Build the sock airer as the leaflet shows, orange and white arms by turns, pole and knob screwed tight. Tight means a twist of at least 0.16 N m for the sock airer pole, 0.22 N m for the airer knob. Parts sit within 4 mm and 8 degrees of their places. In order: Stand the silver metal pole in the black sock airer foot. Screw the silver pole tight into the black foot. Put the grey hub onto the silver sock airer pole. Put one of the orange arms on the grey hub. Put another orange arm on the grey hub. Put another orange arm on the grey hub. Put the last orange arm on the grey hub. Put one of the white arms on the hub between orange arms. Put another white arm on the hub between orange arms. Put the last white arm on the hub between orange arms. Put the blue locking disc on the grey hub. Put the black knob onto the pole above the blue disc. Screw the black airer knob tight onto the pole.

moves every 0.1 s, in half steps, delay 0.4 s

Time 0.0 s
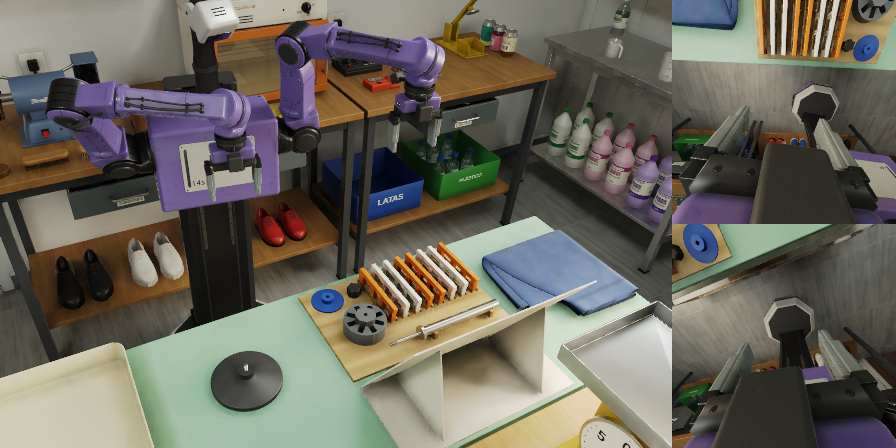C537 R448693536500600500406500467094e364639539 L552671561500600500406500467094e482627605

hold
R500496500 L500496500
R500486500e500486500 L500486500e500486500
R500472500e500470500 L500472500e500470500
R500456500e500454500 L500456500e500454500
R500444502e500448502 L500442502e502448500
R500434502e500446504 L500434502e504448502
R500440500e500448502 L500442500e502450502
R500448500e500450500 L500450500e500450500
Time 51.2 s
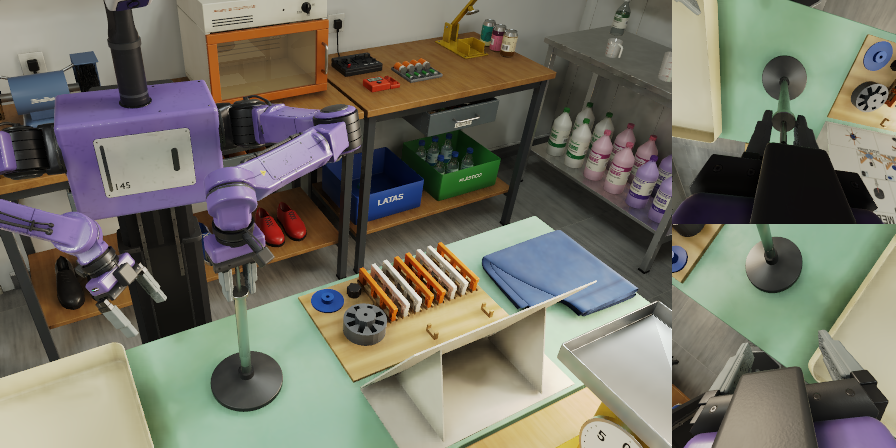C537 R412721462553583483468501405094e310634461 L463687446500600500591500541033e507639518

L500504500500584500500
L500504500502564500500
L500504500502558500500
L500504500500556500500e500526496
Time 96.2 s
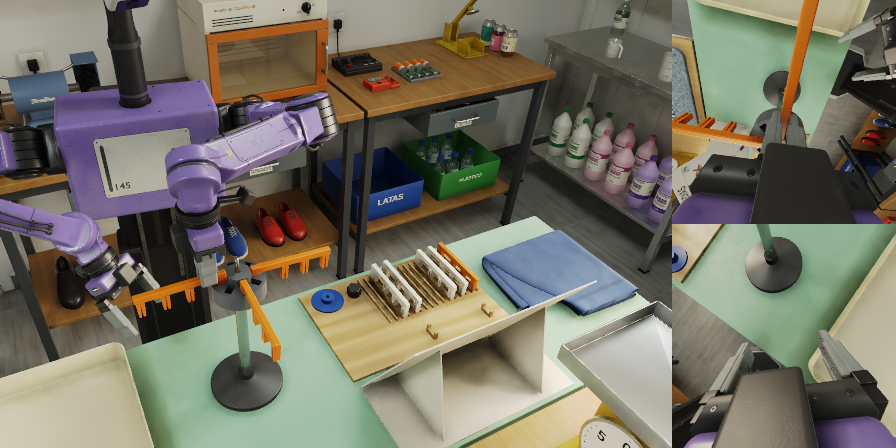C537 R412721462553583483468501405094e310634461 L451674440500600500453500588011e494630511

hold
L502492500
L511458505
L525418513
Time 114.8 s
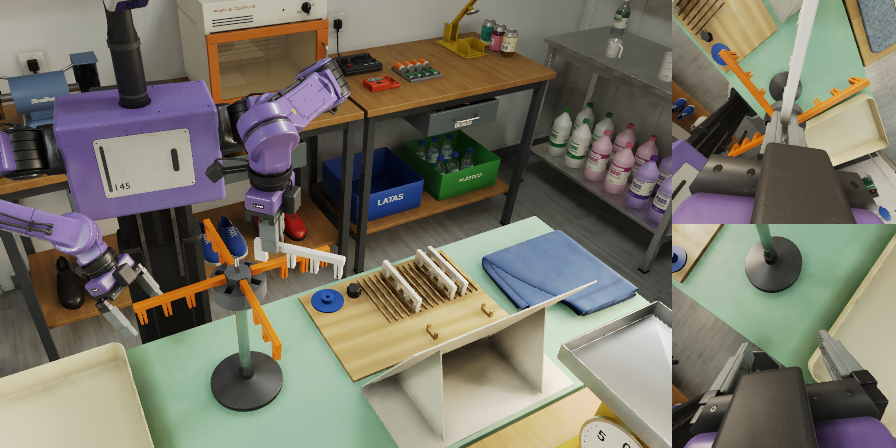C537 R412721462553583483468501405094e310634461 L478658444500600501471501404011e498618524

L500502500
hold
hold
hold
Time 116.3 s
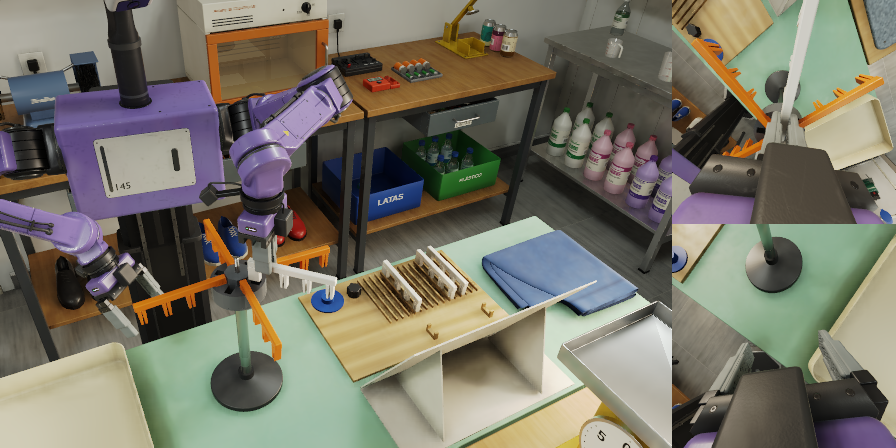C537 R412721462553583483468501405094e310634461 L476668442500600500471500404011e500621522

hold
L500516502e510512499
L500530502
L500538502
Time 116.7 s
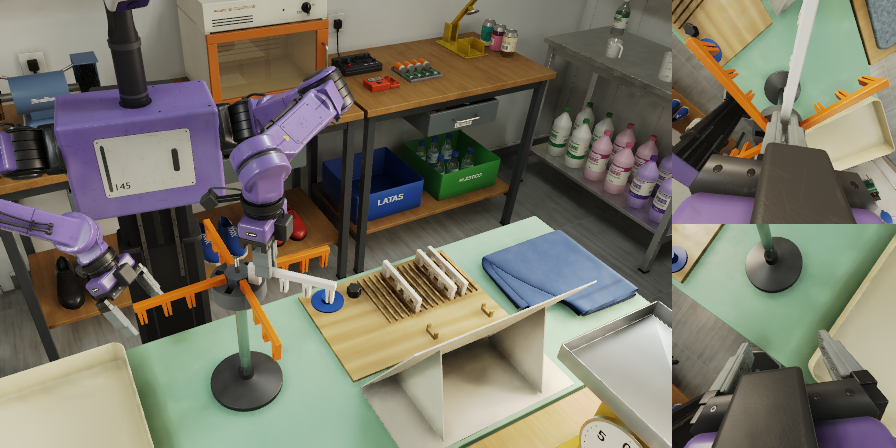C537 R412721462553583483468501405094e310634461 L476670442500600500471500404011e500622522

L500530500
L500518500
L500508500500500500514
L500500500500500500513
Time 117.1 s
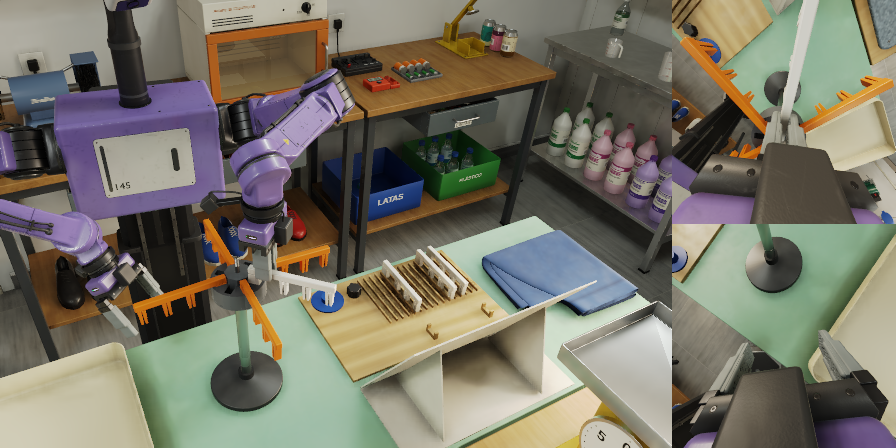C537 R412721462553583483468501405094e310634461 L476672443500600500471500404011e501624522

hold
hold
L502492502
L507458507
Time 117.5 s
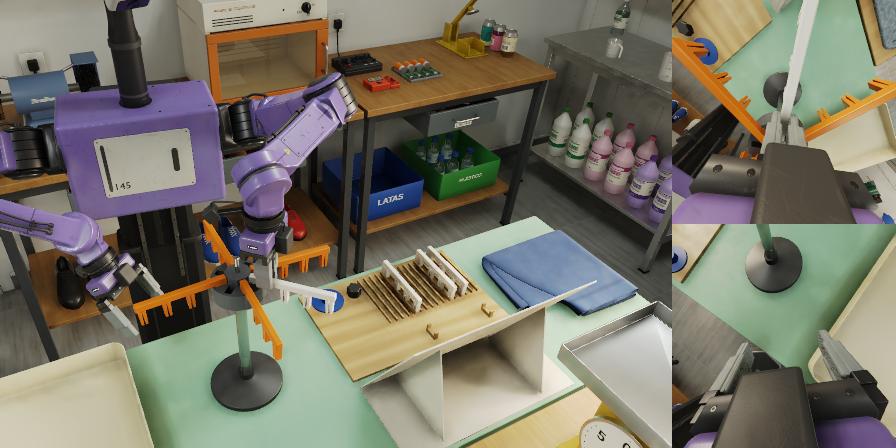C537 R412721462553583483468501405094e310634461 L476676442500600500471500404011e502625522

L518418516e494474519
L545392533500502500500e504470537
L573398552500506500500e520476553
L603432570500514500500e544494571
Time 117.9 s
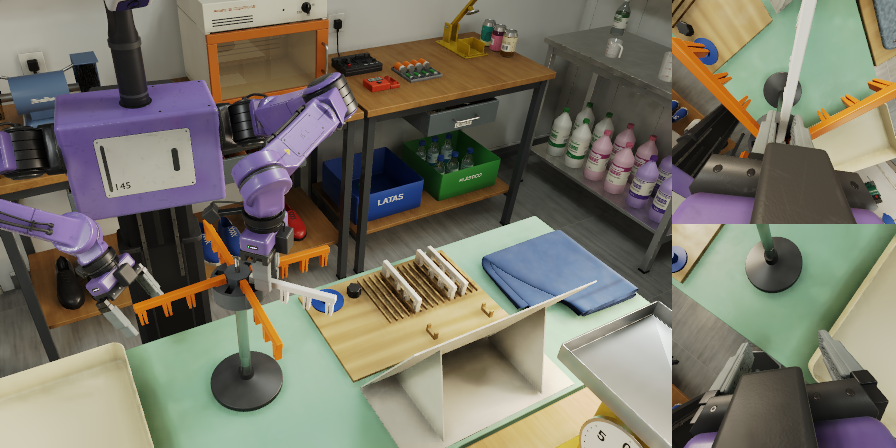C537 R412721462553583483468501405094e310634461 L477676443500600501471501404024e502625522

L619474584500522500500e561516581
L625516592502528500500e572540593
L618544598502530500500e574556597
L603562602502532500500e569570602
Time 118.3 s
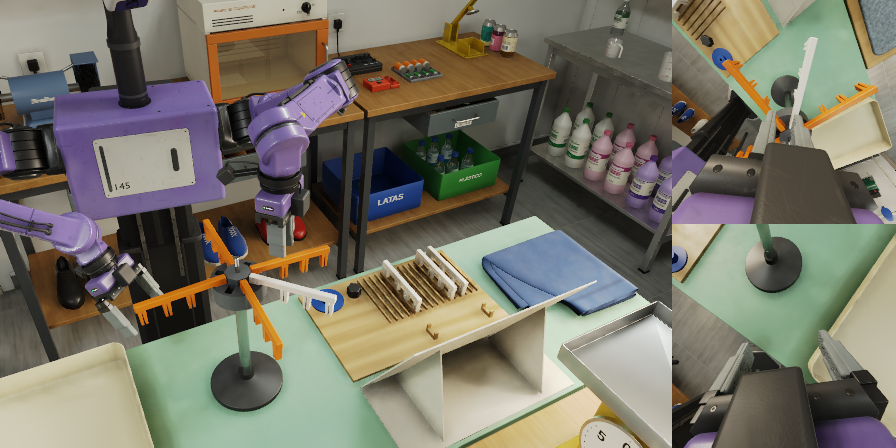C537 R412721462553583483468501405094e310634461 L485659449500600500469500405024e503620528

L591574607502532498500
L582582610502532498500
L576588611502532498500
L570594612502532500500
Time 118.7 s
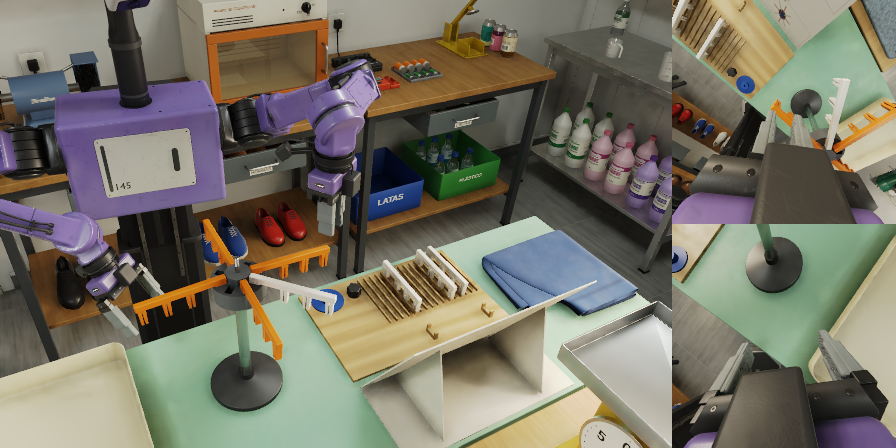C537 R412721462553583483468501405094e310634461 L506661464500600499454499411024e515625543

L564598612502530500500
L558602611502530500500
L554604609502530500500
L553608606502532500500
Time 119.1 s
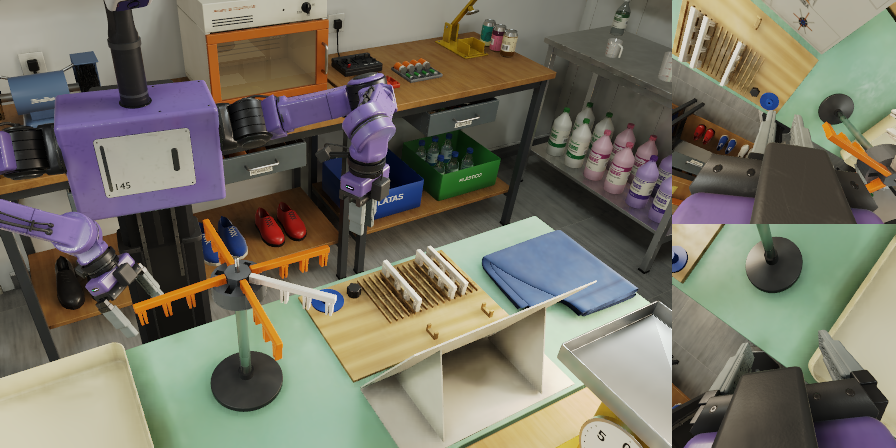C537 R412721462553583483468501405094e310634461 L521675483500600500437500422024e525640562

L551612604502532500500
L547616598502532500500
L542618589502530498500
L534612572502522498500
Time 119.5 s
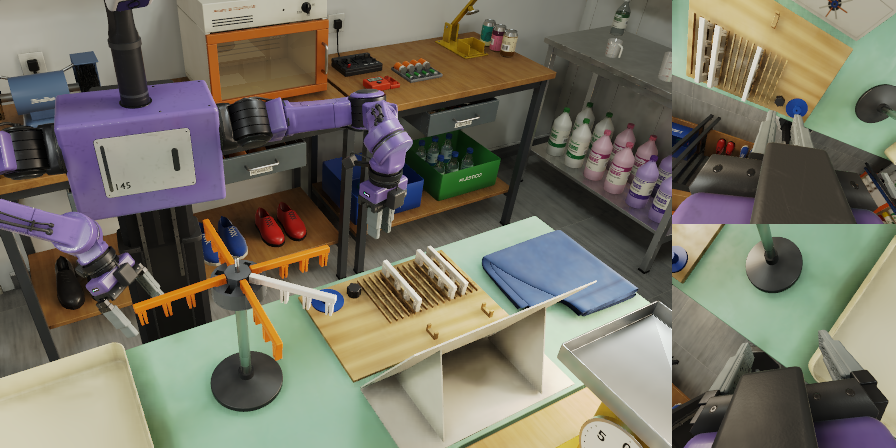C537 R412721462553583483468501405094e310634461 L532693502500600499424499435024e526657581

L526600555
L518582536
L509566523
L505550513500500500500
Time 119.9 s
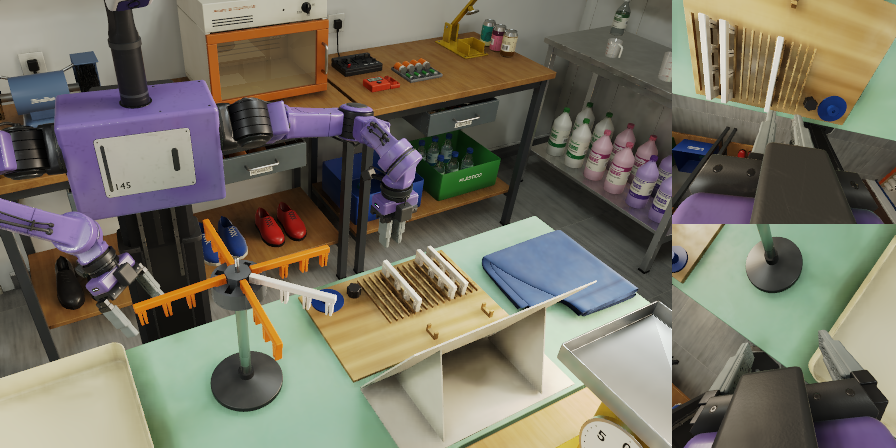C537 R412721462553583483468501405094e310634461 L540713519500600500413500451024e519674596

L501538506
L502522502
hold
L500502500
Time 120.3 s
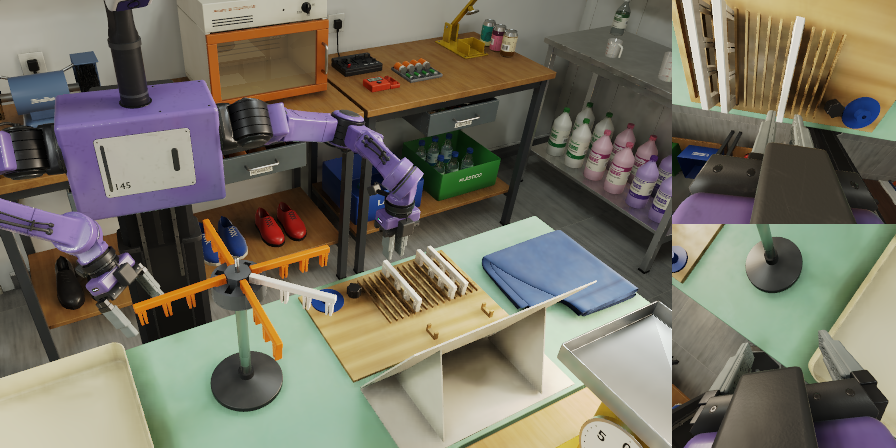C537 R412721462553583483468501405094e310634461 L544727525500600501412500453024e513682602

hold
hold
hold
hold
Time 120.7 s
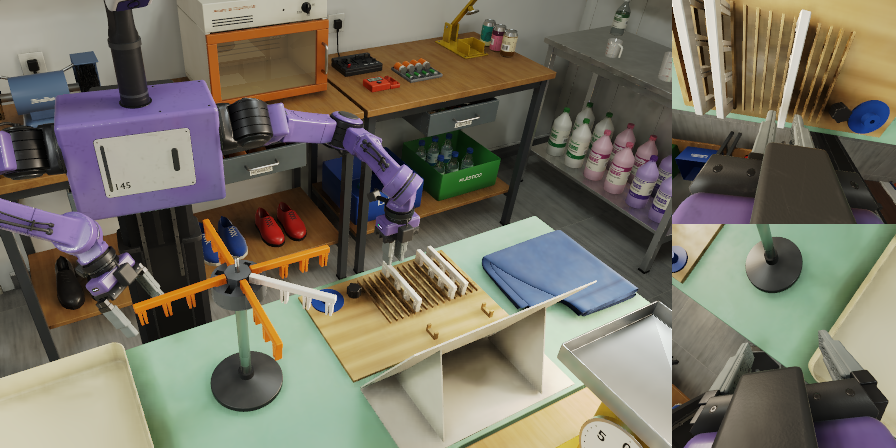C537 R412721462553583483468501405094e310634461 L544731526500600500412500453024e512684603

L500520500
L498540500500502500500
L498552502
L500546502
L500530502
L500512500498500500476
hold
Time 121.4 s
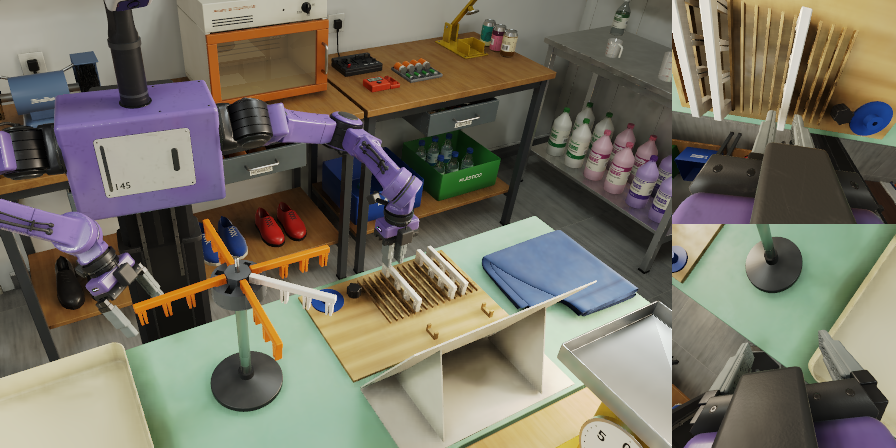C537 R412721462553583483468501405094e310634461 L544734526500600500412500453024e512685603

hold
hold
L500492500
L498454496e506490497
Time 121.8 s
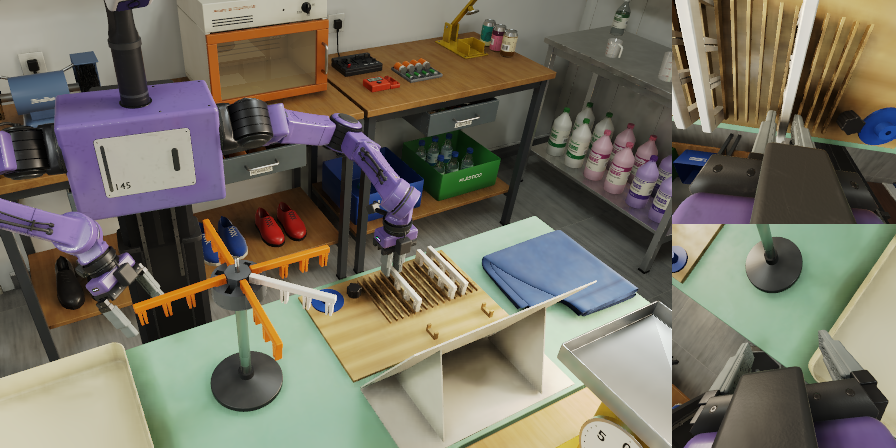C537 R412721462553583483468501405094e310634461 L544741526500600500411500454022e511686603

L499408490e517474492
L499368476e532452479
L498352464e544434465
L496348447502508500500e552420447
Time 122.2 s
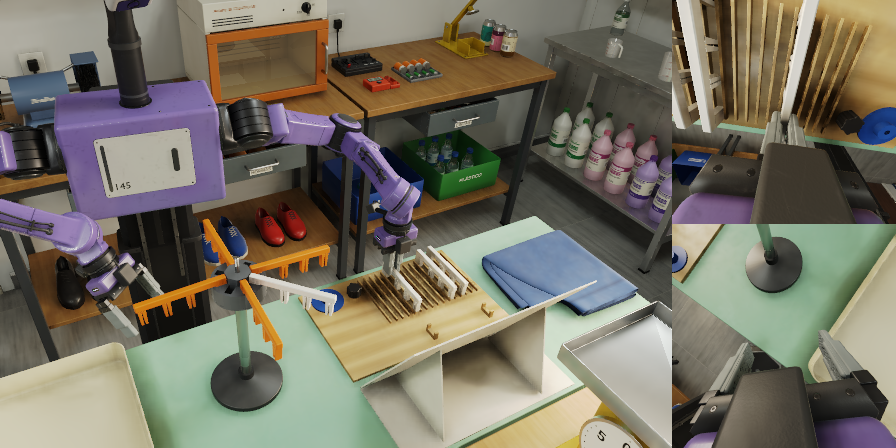C537 R412721462553583483468501405094e310634461 L544740526500600500411500454011e511686603

L495350435502514500500e551418437
L494354423502522500500
L493358415500524500500
L490364406500526500500
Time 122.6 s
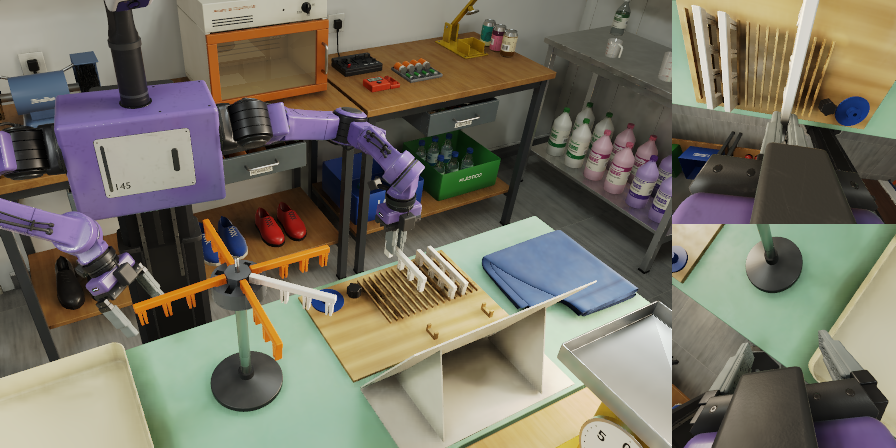C537 R412720462553583483468501405094e310634461 L543718522500600499411500454011e515680601

L487370402498526500500
L475376397498526500500
L460384393498526500500
L440396393500526500500
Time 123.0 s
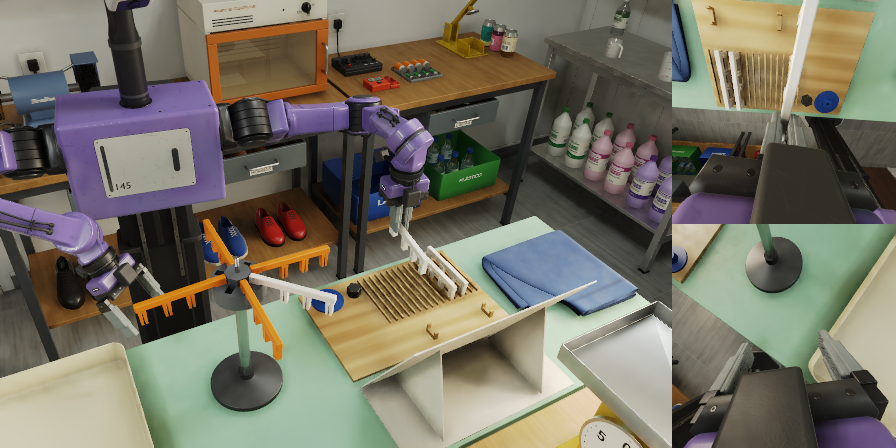C537 R412721462553583483468500405094e310634461 L542692508500600501406500466011e524664588

L421408393500526500500
L405422395498526500500e469428402
L393434397498526500500e462438403
L382448402498526500500e458450407
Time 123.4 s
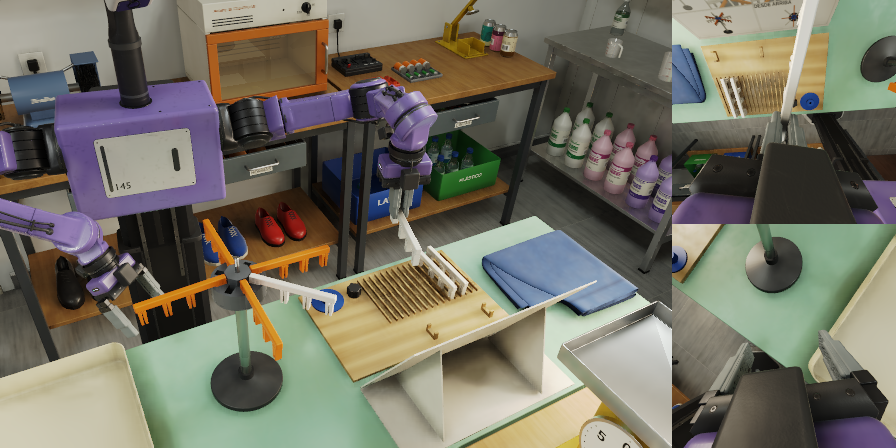C537 R412721462553583483468500405094e310634461 L537670490500600501402500481011e526646570

L376460406498526500500e452454410
L367472411498524500500e447462412
L363480412498524500500e441468413
L360486416498526500500e436476410
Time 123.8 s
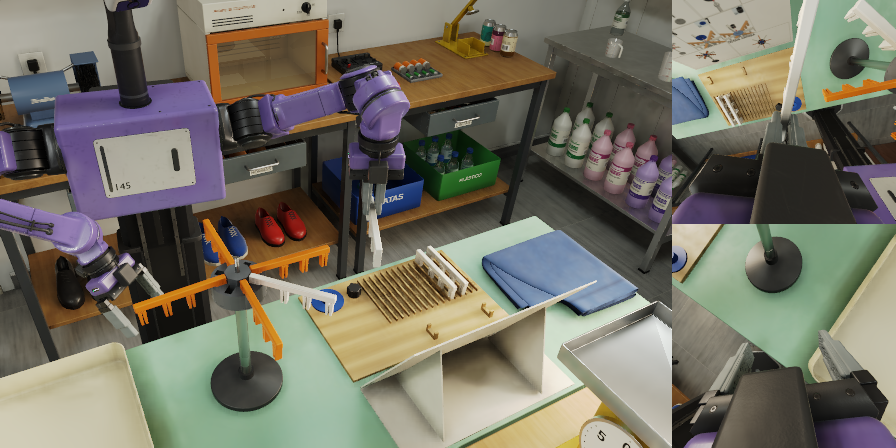C537 R412721462553583483468500405094e310634461 L520656471500600501400500497011e520631552

L360494416498526502500e430484410
L360506418498526502500e426494409
L364518418498522502500e423502413
L383532429498516500500e430510424
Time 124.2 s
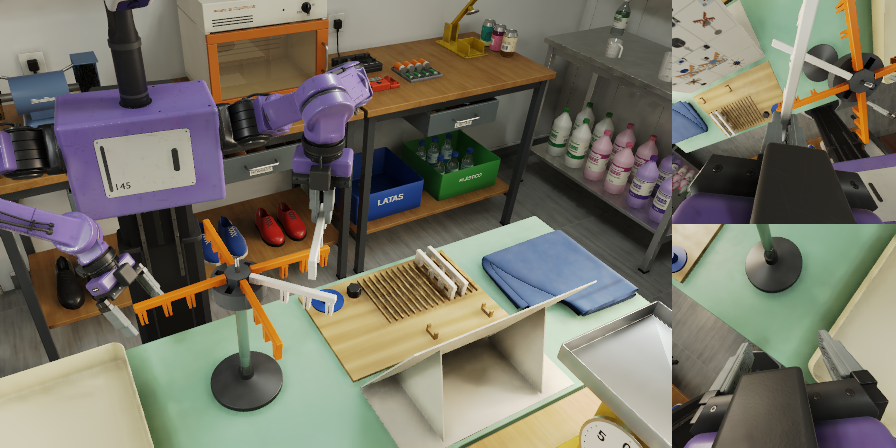C537 R412721462553583483468500405094e310634461 L497651456501600501401500513011e511624536

L404540439e443516437
L434548456e463520456
L457550471e481522472
L480546484e498520484
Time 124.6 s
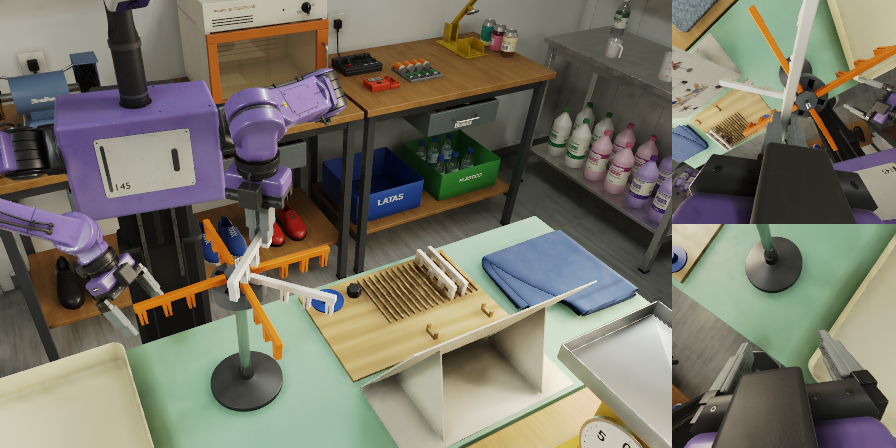C537 R412721462553583483468500405094e310634461 L472652441500600501404500528011e497621520

L491536491
L496522496
hold
hold
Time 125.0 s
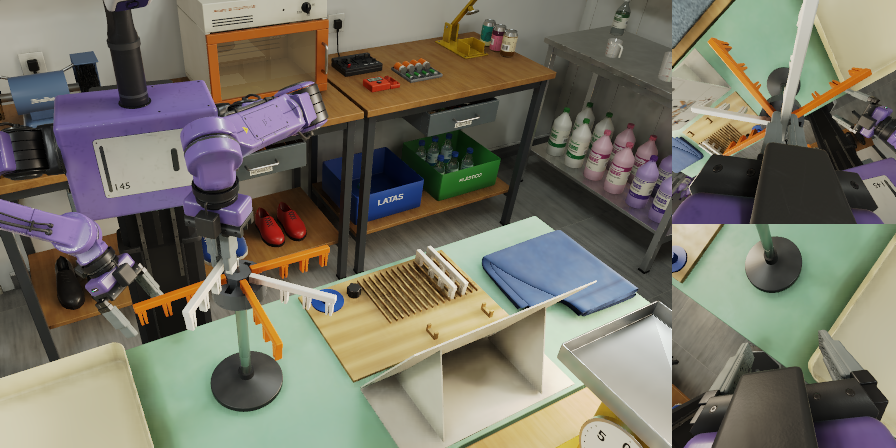C537 R412721462553583483468501405094e310634461 L460660434500600500404500530011e488624511

hold
hold
hold
hold
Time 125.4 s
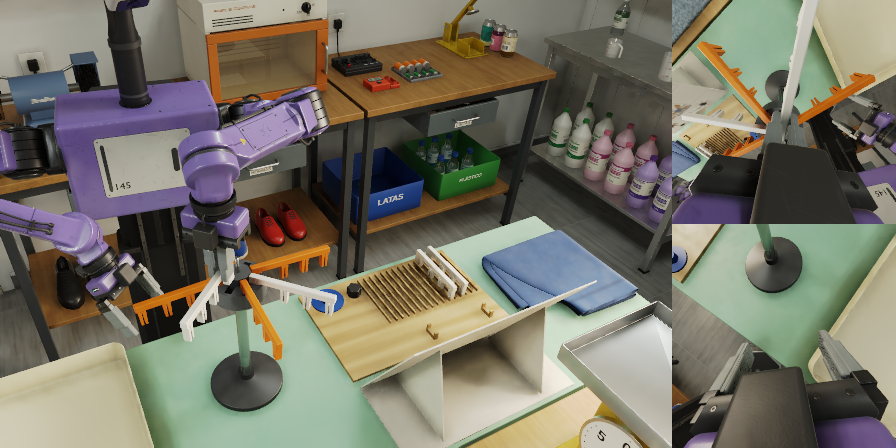C537 R412721462553583483468501405094e310634461 L459664433500600500404500530011e489626510

L502506502
L502512504500498500500
L502520504
L502524502
L502522500
L500518500
L500514500
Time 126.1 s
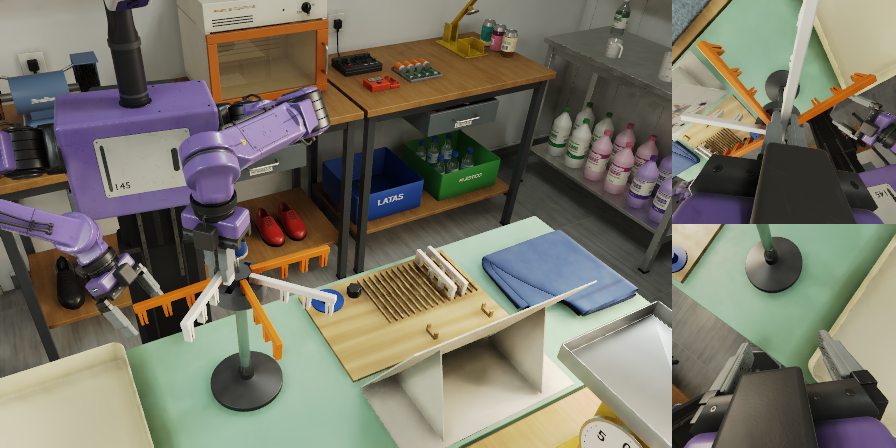C537 R412721462553583483468501405094e310634461 L459665433500600500404500529011e489627510

L500512500
hold
hold
hold
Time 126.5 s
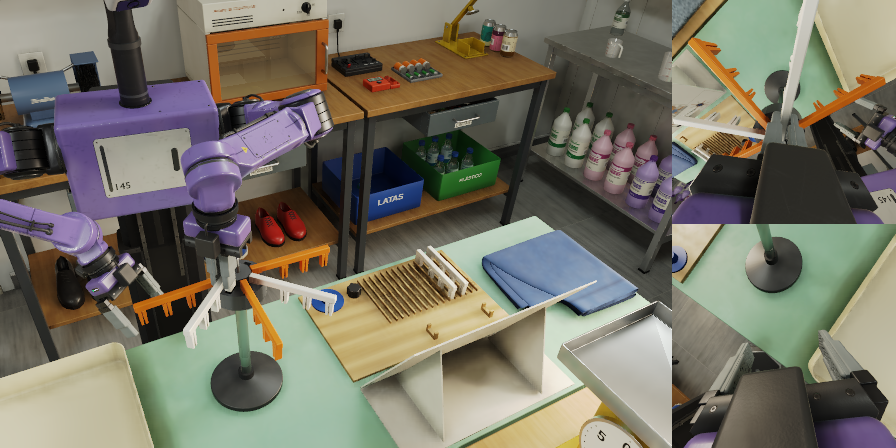C537 R412721462553583483468501405094e310634461 L459668433500600500404500529011e491628510

L500514502
L500530502
L500538502e513522495
L500532500
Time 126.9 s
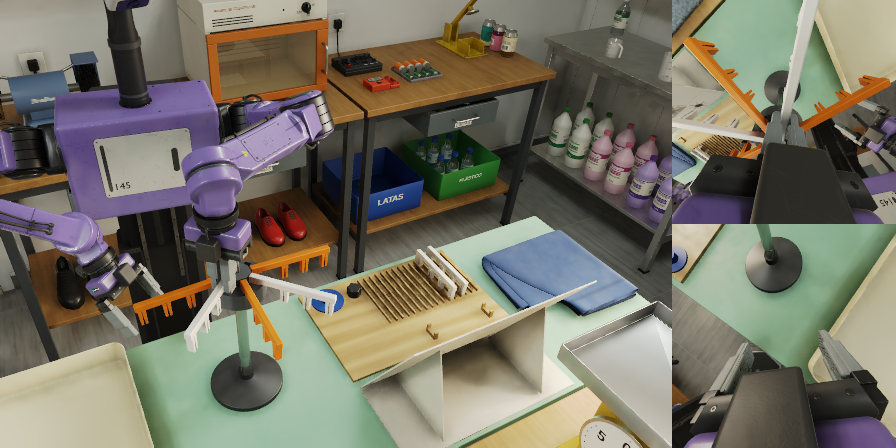C537 R412721462553583483468501405094e310634461 L459670433500600500404500529011e491629510

L500518500
L500508500500500500514
L500500502500500500513
hold
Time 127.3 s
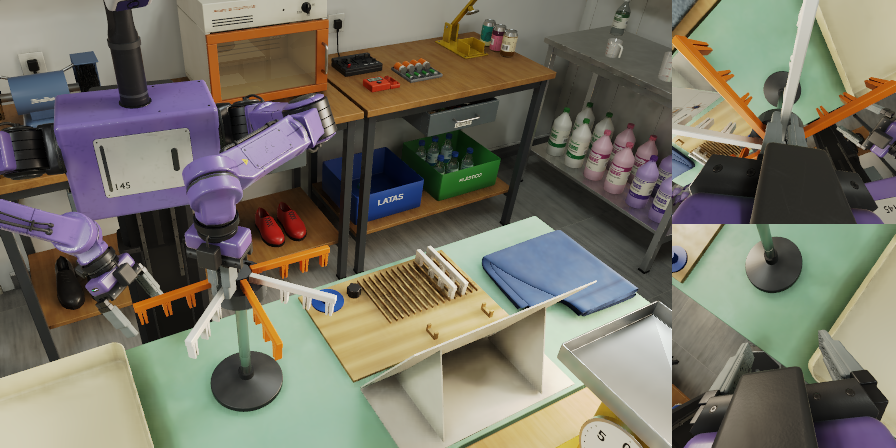C537 R412721462553583483468501405094e310634461 L459675433500600500404500529011e492630510

hold
L502494500
L509460505
L521420514
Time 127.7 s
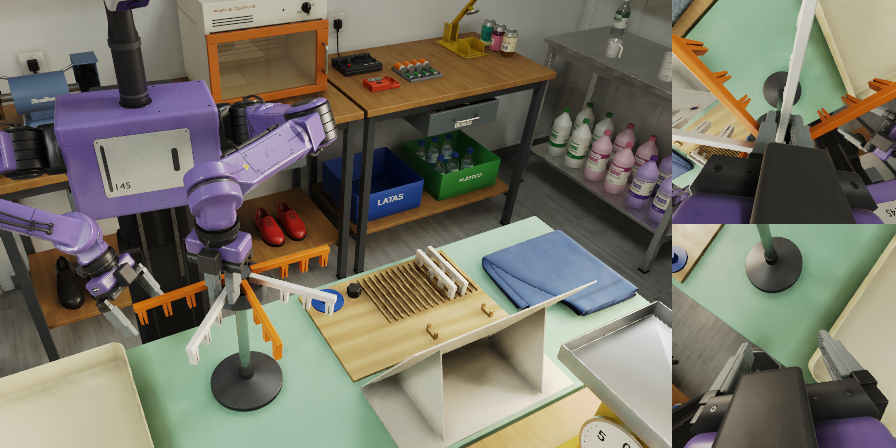C537 R412721462553583483468501405094e310634461 L459677433500600500404500529024e493632509

L545392533e506454533
L571392550500498500500e525458549
L599418565500494500500e551472566
L621448574502488500500e564484578
L630482579502482500500e573500583
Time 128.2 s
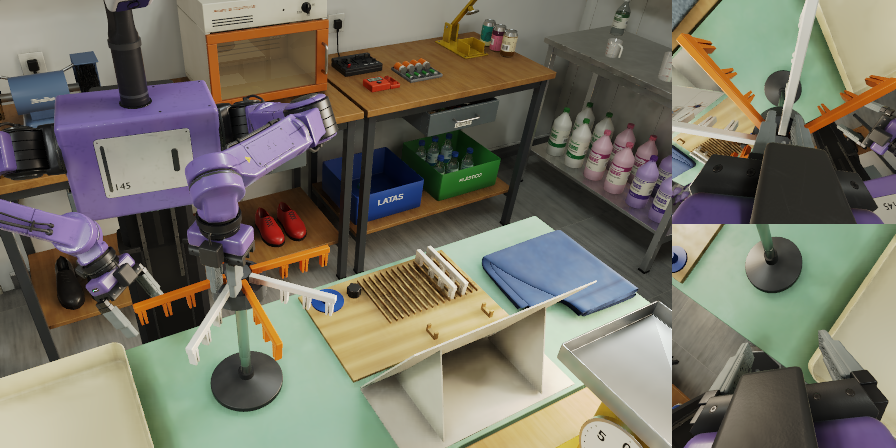C537 R412721462553583483468501405094e310634461 L460673434500600500404500529024e493629511

L632504581502478500500e575514589
L627524587502476500500e574526595
L623534590502476500500e570534596
L618546594502476498500e563544600
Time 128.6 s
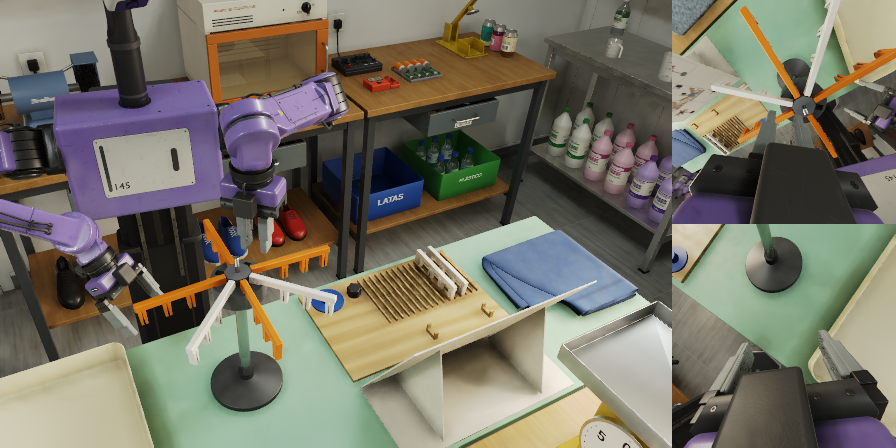C537 R412720462553583483468501405094e310634461 L476655444500600499403500526024e500623521

L614552597502476498500e557552603
L608560601502476498500
L601564602502476500500
L595568603502476500500
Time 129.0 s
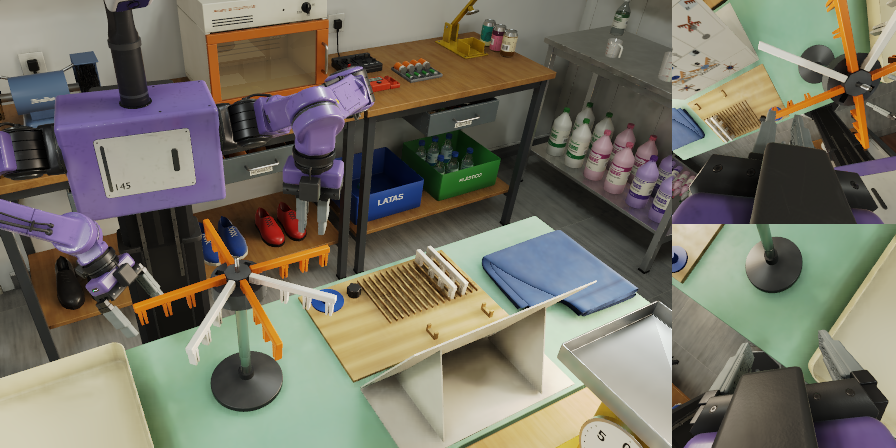C537 R412721462553583483468501405094e310634461 L499657459500600500401500512024e514627538

L591572605502476500500
L587576606502476500500
L585580606502476500500
L581584608502476498500
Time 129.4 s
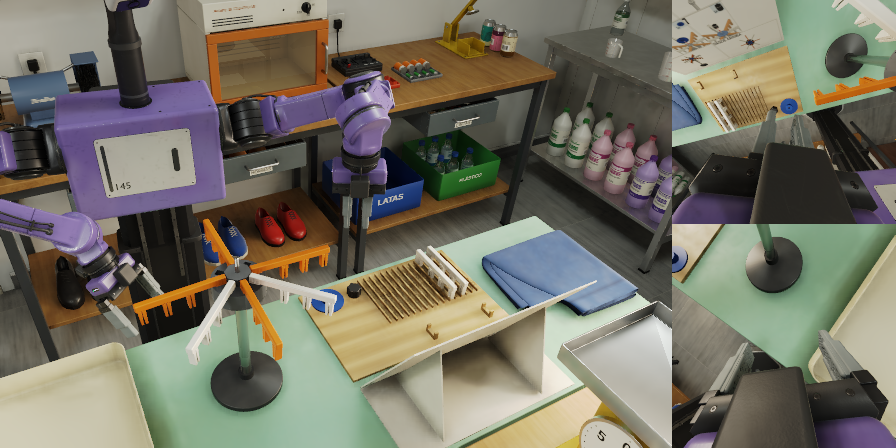C537 R412721462553583483468501405094e310634461 L518667476500600500400500498024e523636556

L579584607502476498500
L575588607502476498500
L575590605502474500500
L573594605502474500500e468570569
